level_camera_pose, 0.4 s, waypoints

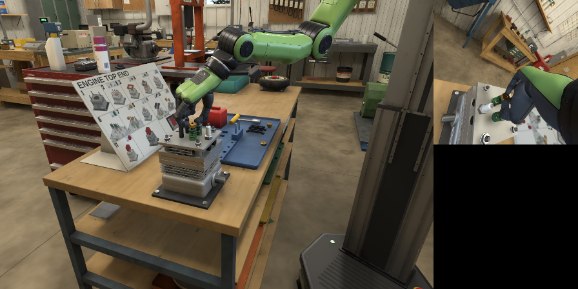R -66 237 627, -21 97 14, -77 -7 -63, 7, tips 16 31 107, 18 62 108, 6 45 64, -10 42 58. Base. Camera 1240, 0 42 91, 100 1 0
R483559407479597514423493437007t500500500i500500500m500500500r500500500 B500500500

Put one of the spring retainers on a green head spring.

R483559407479597514423493437011t500497500i500503500
